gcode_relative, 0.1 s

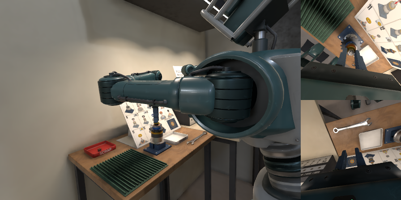R 408 -242 1069, -1 -1 -100, -1 100 -1, 26. L 442 16 1035, 0 0 -100, 58 -82 0, 24. Base. Camera -59 558 1227, 70 -71 -13, -72 -70 -6

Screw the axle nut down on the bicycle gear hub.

T2 G91 G1 X0.0 Y0.0 Z0.0 A0.1 B0.0 C12.3 S24.1
